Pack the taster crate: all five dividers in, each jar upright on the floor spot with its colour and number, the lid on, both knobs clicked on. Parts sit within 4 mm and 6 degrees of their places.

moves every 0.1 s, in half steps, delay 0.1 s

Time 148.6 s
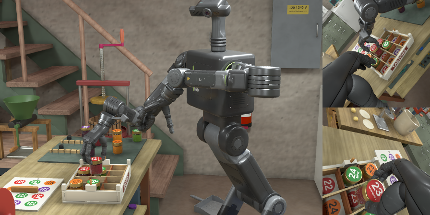C513 R435647668500600500421500438044t515516624i524575625m506576625r490542556l478542551e478629752 L497609641500600500587500451096t515512623i521394624m504394625r487393622l472396602e578557580

hold
hold
R500512502
R498528502
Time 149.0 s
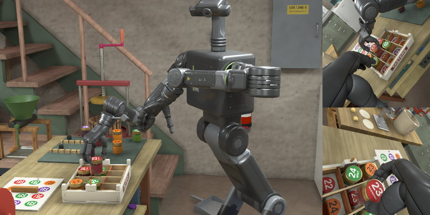C513 R435648668500600500421500438044t515516624i524575625m506576625r490542556l478542551e478629752 L497609641500600500587500451096t515512623i521394624m504394625r487393622l472396602e578557580

R500548502
R500560502
R501560504
R501548504
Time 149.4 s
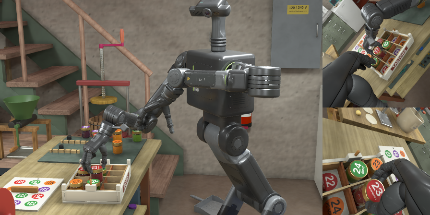C513 R435659668500600500421500438044t515516624i524575625m506576625r490542556l478542551e481632754 L497609641500600500587500451096t515512623i521394624m504394625r487393622l472396602e578557580

R502530502
R500518502
hold
R502500502
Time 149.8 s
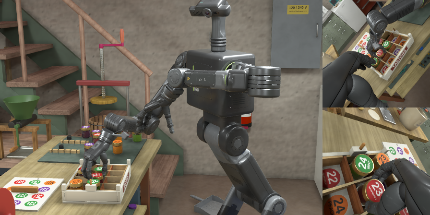C513 R435665668500600500421500438044t515516624i524575625m506576625r490542556l478542551e483634755 L497609641500600500587500451096t515512623i521394624m504394625r487393622l472396602e578557580

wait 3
Rt501514498i499493499m500494499
R500498502t500501500i500500501m500499500
R500496502t500499500i500501500m500501500
R500492502t500499500i500502500m500502500
R500478502t500499500i500502500m500502500
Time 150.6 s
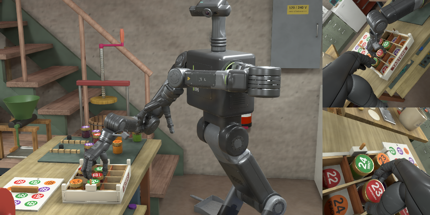C513 R435665668500600500421500438047t515514625i524576626m506577626r490542556l478542551e483634755 L497609641500600500587500451096t515512623i521394624m504394625r487393622l472396602e578557580

R499458504t500498500i500503500m500503500
R499432508t500493500i500508500m500508500r500500503l500499501
R497410518t500493500i500509500m500508500r500499504l501497503
R494396540500498500500i499507500r500497504l501498505
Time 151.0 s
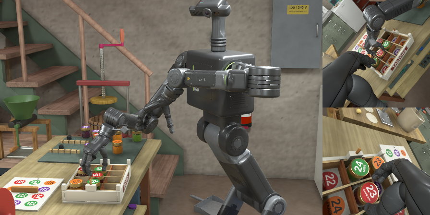C513 R435657668500600500421499438054t515512625i524580626m506581626r490542556l478542551e481632754 L497609641500600500587500451096t515512623i521394624m504394625r487393622l472396602e578557580

R486390565500496500500t500498500r500499505l500499503
R480404592r500500504l500500502
R476424612500496498500r500500504l500500502
R472446627r500499503
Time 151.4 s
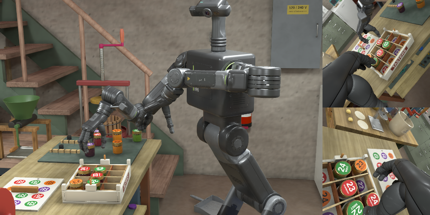C513 R432636680499600500422499437065t514506625i523587626m506587626r490541562l478539556e475627760 L497609641500600500587500451096t515512623i521394624m504394625r487393622l472396602e578557580

R471464635500496498500r500500502
R472480637t501501500r500500502l501500502
R470488639502496500500
R470494637502496500500
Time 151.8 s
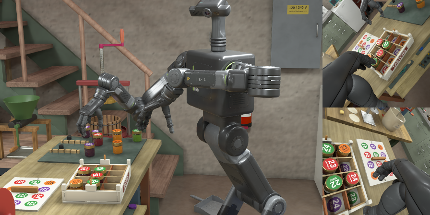C513 R426628706500600499424500435065t515506625i523587626m506587626r490540565l478539558e474623780 L497609641500600500587500451096t515512623i521394624m504394625r487393622l472396602e578557580

R470498637500496500500l500500501
R471502635
R471508635500496500500
R471524633
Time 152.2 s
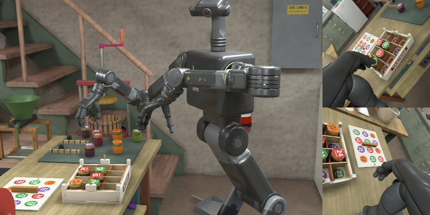C513 R420628734500600500426500433065t515507625i523587626m506587626r490540566l479539559e481619802 L497609642500600500587500451096t515512623i521394624m504394625r487393622l472396602e578557580

R472540627502496500500
R477564608
R480582588500498500500
R487588559
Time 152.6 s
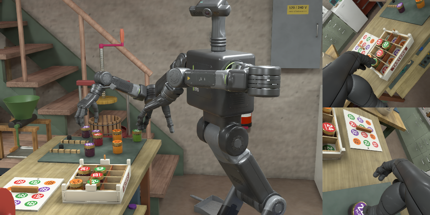C513 R414636760500600500427500431065t515507625i523587626m506587626r490540566l479539559e492615815 L497609642500600500587500451096t515512623i521394624m504394625r487393622l472396602e578557580

R493582533502498500500
R498566514
R499550504
R500526500
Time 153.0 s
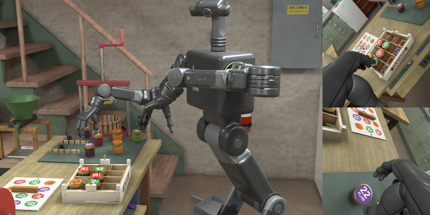C513 R412653769500600500428500430065t515507625i523587626m506587626r490540566l479539559e498619816 L497609642500600500587500451096t515512623i521394624m504394625r487393622l472396602e578557580

R502510498500500500500
hold
hold
hold
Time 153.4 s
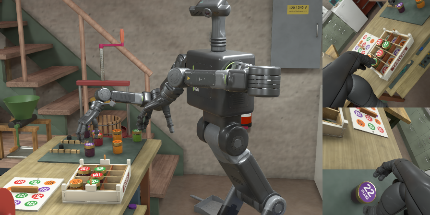C513 R412657769500600500428500430065t515507625i523587626m506587626r490540566l479539559e499620815 L497609642500600500587500451096t515512623i521394624m504394625r487393622l472396602e578557580

hold
hold
R499498496
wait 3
R502508498
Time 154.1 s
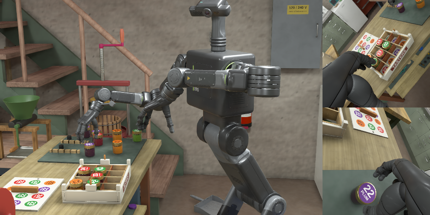C513 R412657769500600500428500430065t515507625i523587626m506587626r490540566l479539559e498620815 L497609642500600500587500451096t515512623i521394624m504394625r487393622l472396602e578557580

R503520496
R502532498
R500536498
R500530498
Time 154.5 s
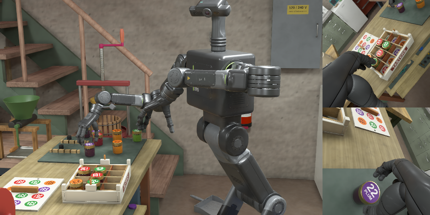C513 R412661768500600500428500430065t515507625i523587626m506587626r490540566l479539559e499622814 L497609642500600500587500451096t515512623i521394624m504394625r487393622l472396602e578557580

R500518498
R500506500
hold
hold
